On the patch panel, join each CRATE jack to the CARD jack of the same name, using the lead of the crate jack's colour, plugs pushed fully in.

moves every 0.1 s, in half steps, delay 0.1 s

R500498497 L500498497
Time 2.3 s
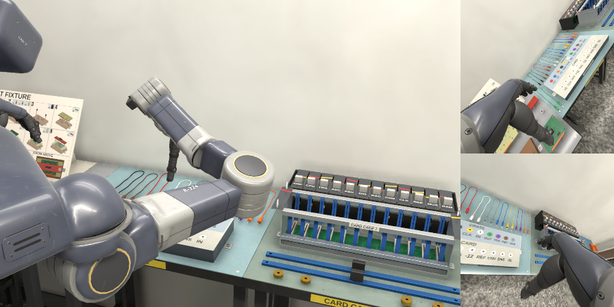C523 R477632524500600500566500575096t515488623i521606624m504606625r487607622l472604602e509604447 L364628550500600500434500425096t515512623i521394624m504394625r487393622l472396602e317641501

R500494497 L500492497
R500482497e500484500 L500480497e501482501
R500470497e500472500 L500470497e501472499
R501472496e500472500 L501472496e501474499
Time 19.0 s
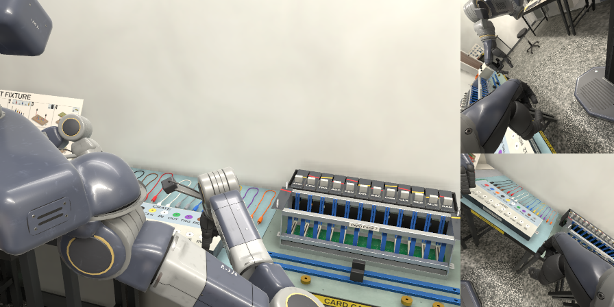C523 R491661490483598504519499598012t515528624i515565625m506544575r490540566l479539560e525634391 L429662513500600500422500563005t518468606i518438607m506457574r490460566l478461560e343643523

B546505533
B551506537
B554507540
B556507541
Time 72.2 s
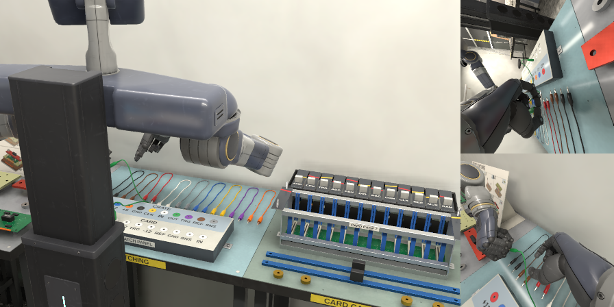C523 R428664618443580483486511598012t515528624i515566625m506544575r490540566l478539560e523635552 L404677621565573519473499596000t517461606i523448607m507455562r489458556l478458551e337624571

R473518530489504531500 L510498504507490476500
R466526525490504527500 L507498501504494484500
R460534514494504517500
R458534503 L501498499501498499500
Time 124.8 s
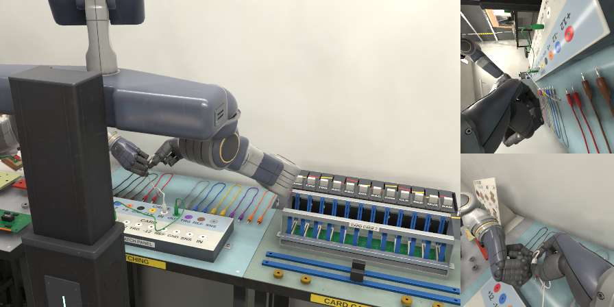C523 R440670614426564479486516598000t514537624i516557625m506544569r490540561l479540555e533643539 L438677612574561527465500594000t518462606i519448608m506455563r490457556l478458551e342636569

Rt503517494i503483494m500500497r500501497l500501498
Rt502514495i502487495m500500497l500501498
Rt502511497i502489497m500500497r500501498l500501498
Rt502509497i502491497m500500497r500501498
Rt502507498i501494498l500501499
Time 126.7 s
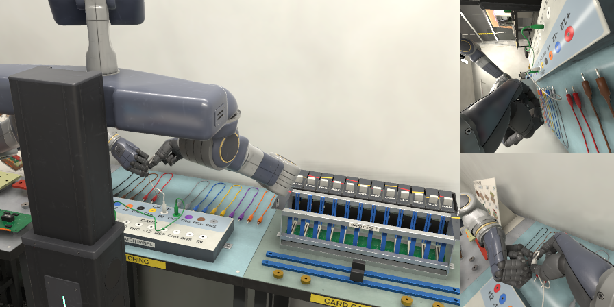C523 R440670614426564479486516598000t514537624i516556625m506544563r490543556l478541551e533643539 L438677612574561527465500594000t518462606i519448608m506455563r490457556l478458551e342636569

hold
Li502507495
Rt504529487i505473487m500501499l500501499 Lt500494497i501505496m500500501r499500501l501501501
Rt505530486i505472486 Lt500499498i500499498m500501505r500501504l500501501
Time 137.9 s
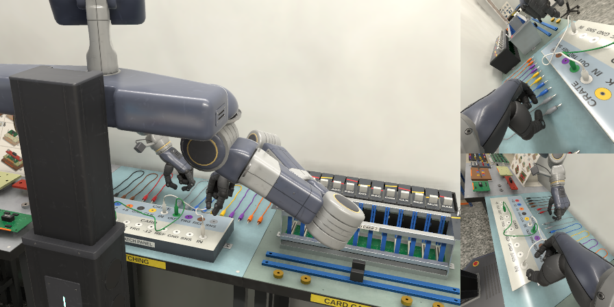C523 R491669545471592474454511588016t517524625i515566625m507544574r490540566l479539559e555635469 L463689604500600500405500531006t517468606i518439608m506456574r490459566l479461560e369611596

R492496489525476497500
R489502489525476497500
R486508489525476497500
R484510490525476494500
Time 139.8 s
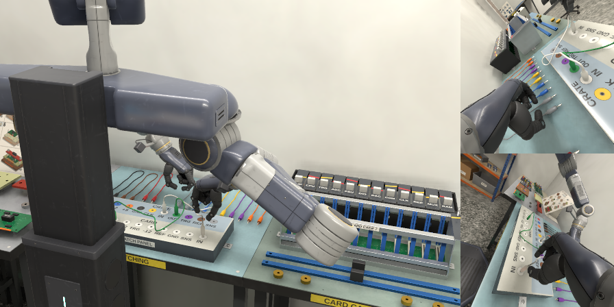C523 R486672541482598511418479553012t522530625i515571626m506543578r490540567l479539560e548633454 L463688604500600500405500531006t517468606i518439608m506456574r490459566l479461560e369611596

Rt522558457i510552476m496601516r493595533l482563538
Rt498548461i509529481m501579487r494596498l481577515
Rt491527476i507512489r498560477l485562490
Rt494508493i503498501m502508494l495523489
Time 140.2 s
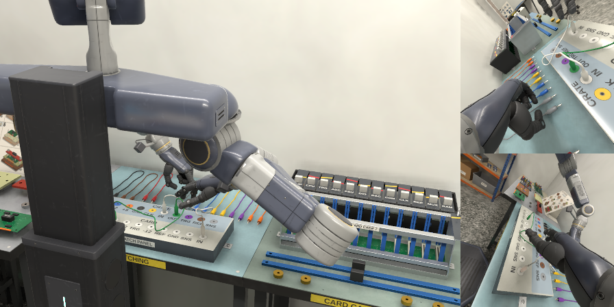C523 R485672541482598511418479553032t568591583i523637604m502639614r483624614l463591604e548633454 L463688604500600500405500531006t517468606i518439608m506456574r490459566l479461560e369611596

Rt501494507i500456519m501476514r500495504l498506496
Rt497483517i496413502m501420512r503446522l503478512
Rt486474523i495411466m501396473r507402499l513437505
Rt474472519i496446447m501420445r507407457l519422473
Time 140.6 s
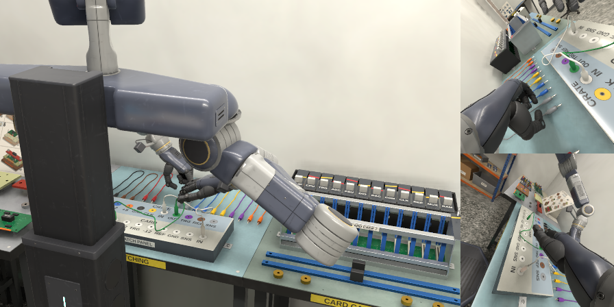C523 R486672541482598511418479553000t562594583i524596619m505618624r483629611l459613594e548633454 L463688604500600500405500531006t517468606i518439608m506456574r490459566l479461560e369611596

Rt478480511i499484461m500467448r506446442l515444455
Rt486490505l507482459
Rt496496501i500500494m500500493l503499484
Rt499498500m500501495r500501494l501500494
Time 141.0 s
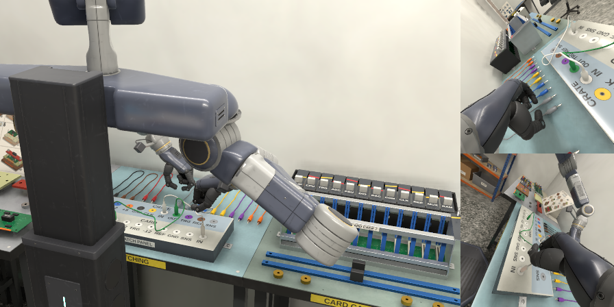C523 R486672541482598511418479553000t536568602i521542567m505539570r490536566l477536562e548633454 L463688604500600500405500531006t517468606i518439608m506456574r490459566l479461560e369611596

R499510499t499498500m500501495r500501495l501500496e504494501
R499530499t499499500m500501497e511486500
R497548497l500501499e518478504
R497560497501500501500l500501500e521474516
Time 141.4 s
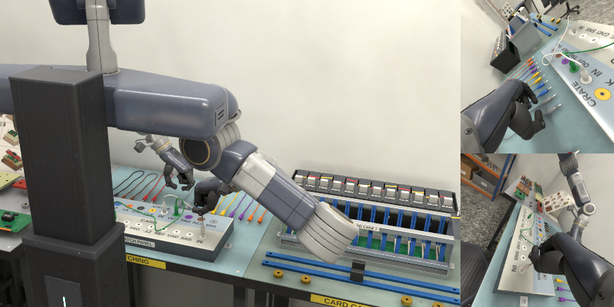C523 R486675541483598511418479553000t535565602i520542564m505540564r490537559l478537555e549632454 L463688604500600500405500531006t517468606i518439608m506456574r490459566l479461560e369611596

R499556499e521478518
R499540499501500499500e517486514
R499528499e513492516
R499524496e510494510
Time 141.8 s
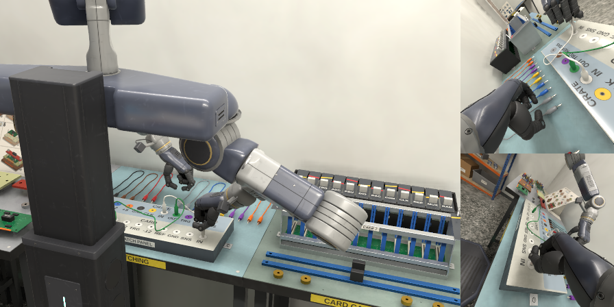C523 R485685541482598512418479553000t535565602i520542564m505540564r490537559l478538555e553627457 L463688604500600500405500531006t517468606i518439608m506456574r490459566l479461560e369611596

R499524496e508496511
R499522496500500500500e508496514
R501526496e504502510
R504530496m500499500e500508506
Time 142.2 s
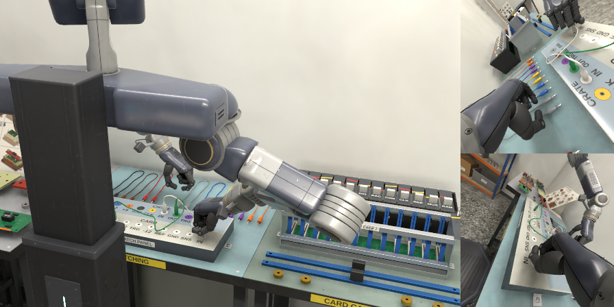C523 R485690542482598512418478553000t535565602i521542562m505541564r490537559l478538555e555625460 L463688604500600500405500531006t517468606i518439608m506456574r490459566l479461560e369611596

R504536496
R503536497i500499502
R504534493
Rm501499501
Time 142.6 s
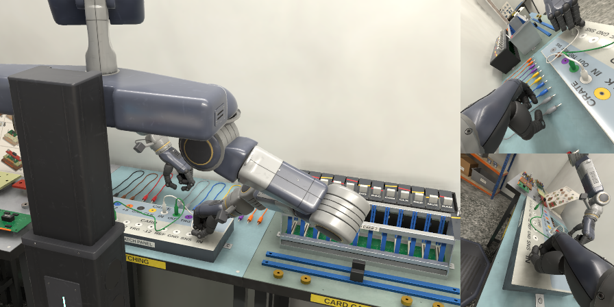C523 R484692542482597513418477553000t535565602i521543561m505541563r490537559l478538555e555626461 L463688604500600500405500531006t517468606i518439608m506456574r490459566l479461560e369611596

hold
Ri500499504
hold
Rm500498502
Ri500499504
R506512494
R501478496499500499500i500499504m499498503
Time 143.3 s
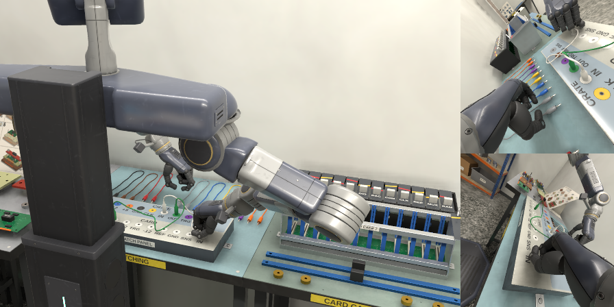C523 R484692542482597513418477553000t535565602i521542562m506541562r490537559l478538555e555626461 L463689604500600500405500531006t517468606i518439608m506456574r490459566l479461560e369611596

R500442497
R499414496
R500416494500500500500i499500500m500501499
R500438494i500501499
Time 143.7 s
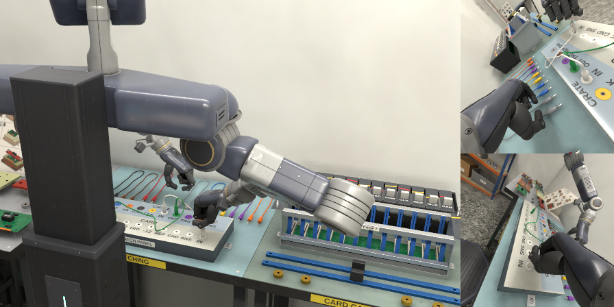C523 R485684542482598512418478553000t535565603i521541565m505539565r490537559l478538555e557621459 L463689604500600500405500531006t517468606i518439608m506456574r490459566l479461560e369611596

R499462496
Ri500501499
hold
R499500499
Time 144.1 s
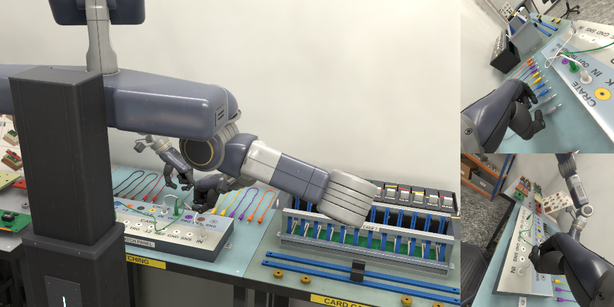C523 R485672541482598512418479553000t535565603i521542564m505540564r490537559l478538555e557616458 L463688604500600500405500531006t517468606i518439608m506456574r490459566l479461560e369611596

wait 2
Rt499499501i500497503
Rt498487511i500494525m500501501r500500501
Rt495462522i500512552m501502505l501500501
Rt490439521i497551558m501501506r500502505l501500502
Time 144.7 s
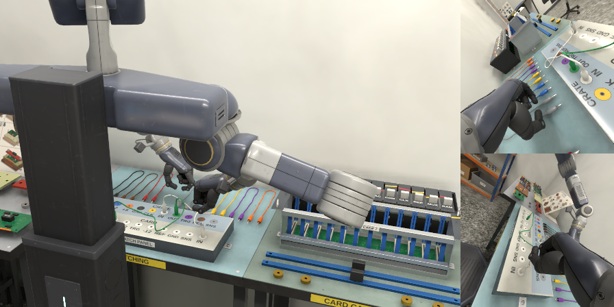C523 R485672541482598512418478553000t534562605i520538569m505540565r490537559l478538555e557616458 L463688604500600500405500531006t517468606i518439608m506456574r490459566l479461560e369611596

Rt484440510i497566539m501502508r500501504l501501503
Rt486456500i495552510l501500502
Rt489478496i497525496m500502504r500500502
Rl500500501
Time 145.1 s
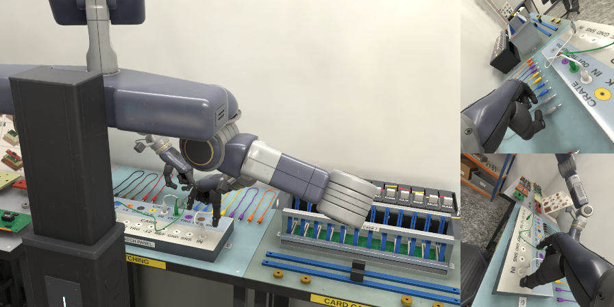C523 R485672541482598512418478553058t521497626i517597626m506542573r490538563l479538557e557616458 L463688604500600500405500531006t517468606i518439608m506456574r490459566l479461560e369611596

Rr500501501
Rr500501501l500501501
R503498506499504499500t500512501i500492500r500502502l500501501
R508494514496510499500t500516501i500488500e513486518
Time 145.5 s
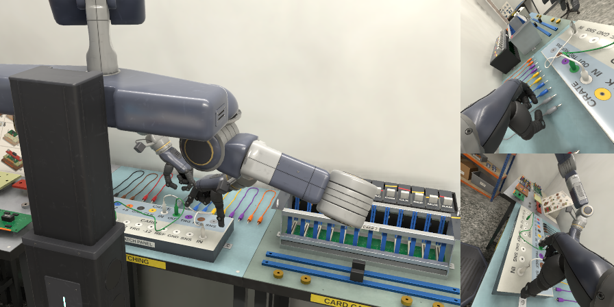C523 R485672541482598512418478553069t515488623i515602625m506543574r490539564l479538558e557616458 L463688604500600500405500531006t517468606i518439608m506456574r490459566l479461560e369611596

R514490526493518501500t500515501
R521488535490524501500t500512500i500489500
R522486540490528501500t500513500i500487500
R524484541492528500500t500514500i500487500
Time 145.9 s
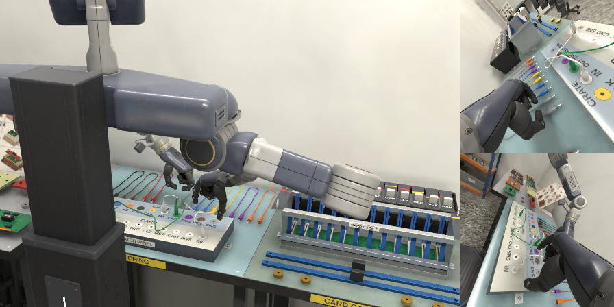C523 R489670546483598509426481564046t515505624i516589625m506543574r490540566l478539559e560614463 L463688604500600500405500531006t517468606i518439608m506456574r490459566l479461560e369611596

R525482543492530500500t500512500i500488500
R525484543489530500500t500509500i500488500
R522484543489530500500t500508500i500489500e517478542
R522484543490530501500t500508500i500495500e514478540
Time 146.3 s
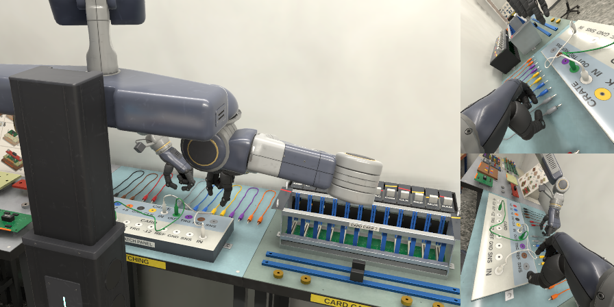C523 R494667556484599505442487580023t515520624i516573625m506543574r490540566l478539559e563610470 L463688604500600500405500531006t517468606i518439608m506456574r490459566l479461560e369611596

R524484541490530501500t500503500i499497500
R525484543490532501500t500504500
R525482543490530501500t501507498i501491498m500500499r500500499
R524484541490528501500t500502500i500499500m500501500r499500500
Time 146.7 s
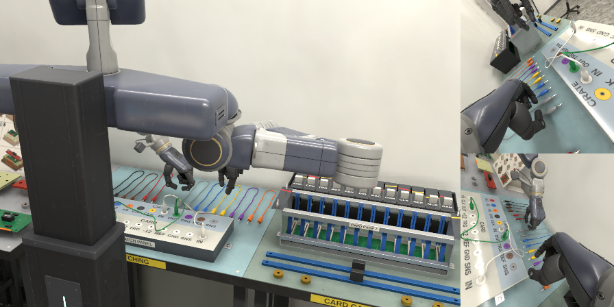C523 R500663565484599501462493592014t515526625i515567625m506543574r490540566l478539559e565606479 L463688604500600500405500531006t517468606i518439608m506456574r490459566l479461560e369611596

R520486534492526500500
R515488527493520499500m500500501
R510492518496514499500
hold
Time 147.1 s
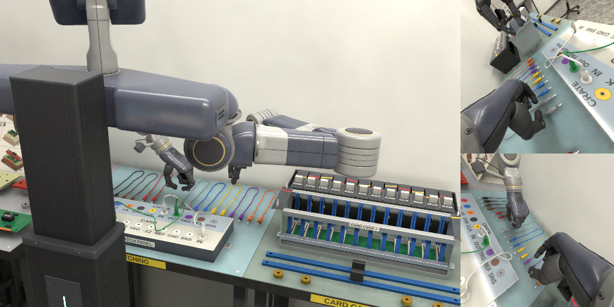C523 R505660573483599497480500598012t515528624i515566625m506544574r490540566l478539559e566604487 L463688604500600500405500531006t517468606i518439608m506456574r490459566l479461560e369611596

Rr501500500
hold
hold
hold
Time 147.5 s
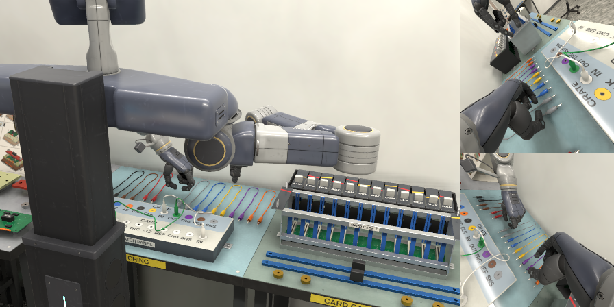C523 R505660574483599497483500598012t515528625i515566625m506544575r490540566l478539559e566603488 L463688604500600500405500531006t517468606i518439608m506456574r490459566l479461560e369611596

Re500514500
Re499544496
Re494564497
Re490574499
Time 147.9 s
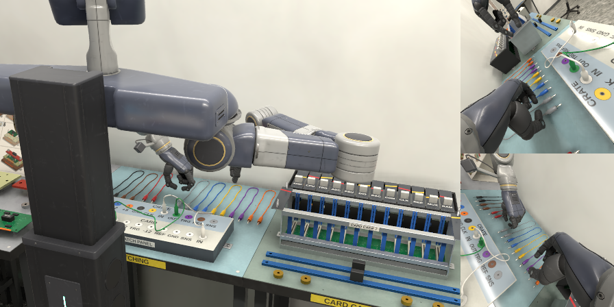C523 R505660574483599497483500598012t515528625i515566625m506544575r491540566l478539559e566608487 L463689604500600500405500531006t517468606i518439608m506456574r490459566l479461560e369611596

Re486576500
Re480574506
Re477572506
Re476564507
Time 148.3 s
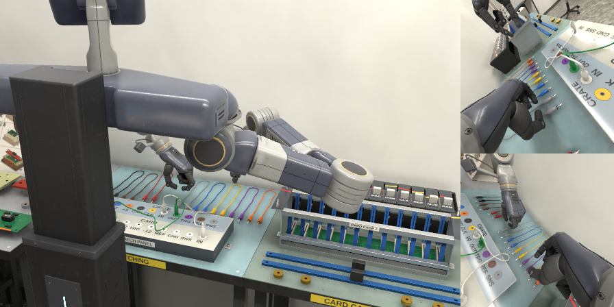C523 R505660574483599497483500598012t515528625i515566625m506544575r491540566l478539559e563624487 L463688604500600500405500531006t517468606i518439608m506456574r490459566l479461560e369611596

hold
hold
hold
R494500508 L496510487499498496500
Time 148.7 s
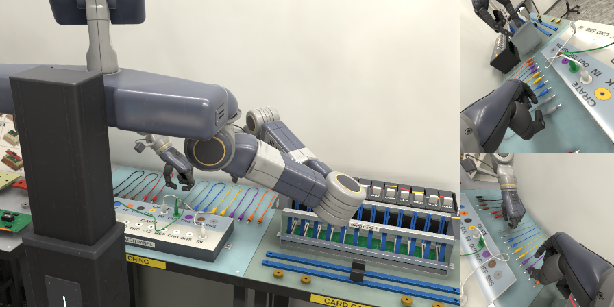C523 R505660574483599497483500598012t515528625i515566625m506544575r491540566l478539559e560632487 L463688604500600500405500531006t517468606i518439608m506456574r490459566l479461560e369610596

R487504518 L490522476497498492500
R482506530 L486536466497500489500
R479508535501500501500 L486544463497500486500e470548479
R483508531 L490544473497500489500e483542483
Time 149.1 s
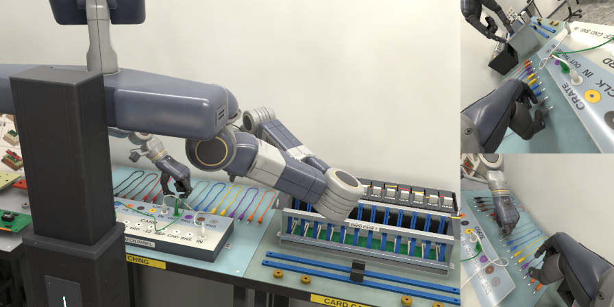C523 R503661579483599497483500598012t515528625i515566625m506544575r491540566l478539559e560632492 L461694599507600498405507530006t517468606i518439608m506456574r490459566l479461560e365616593

R487506521 L496538487e497536489
L499526496e503522494
R499500501 L500516497
L500506497
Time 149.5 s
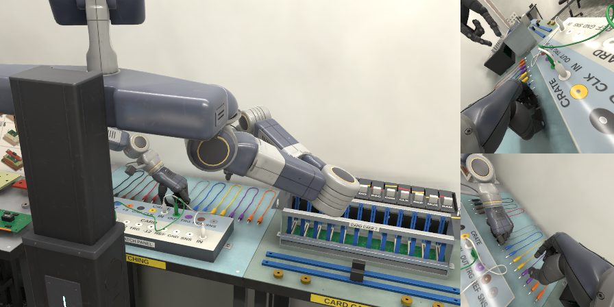C523 R501662584483598497483500598012t515528625i515566625m506544575r491540566l478539559e560633498 L460702596510599497405511530006t517468606i518439608m506456574r490459566l479461560e363623590

R499498499
hold
hold
hold
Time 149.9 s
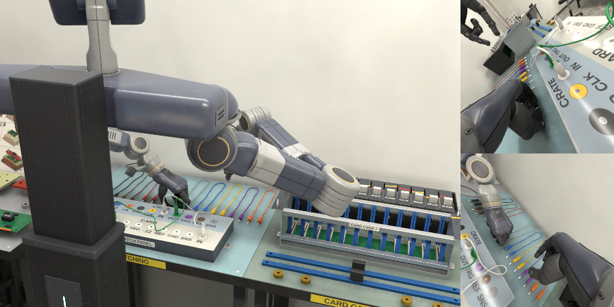C523 R501662584483598497483500598012t515528625i515566625m506544575r491540566l478539559e560633498 L460702596510599497405511530006t517468606i518439608m506456574r490459566l479461560e363624590

hold
Lt500495500i500505500
hold
hold
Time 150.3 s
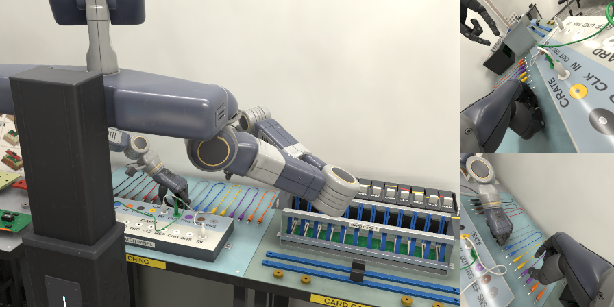C523 R501662584483598497483500598012t515528625i515566625m506544575r491540566l478539559e560633498 L460702596510599497405511530002t517466606i518441608m506456574r490459566l479461560e363624590

Li500505500
Lt500499500i500505500
Lt500503500
Lt500501499i500501499
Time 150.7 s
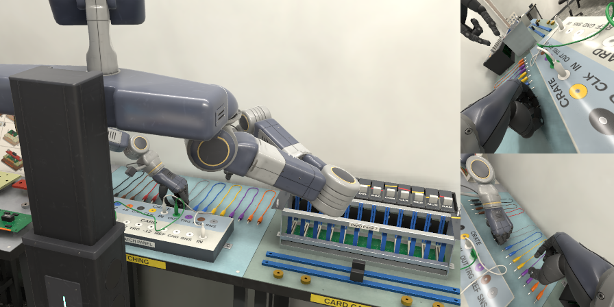C523 R501662584483598497483500598012t515528625i515566625m506544575r491540566l478539559e560633498 L460702596510599497405511530000t517463607i519446608m507456574r490459566l479461560e363624590

Lt501498498i501503498m500500498r500500498l500500498
L499500499m500500497r500500497
Lm500500497l501500497
L499502499m500500497r500500497
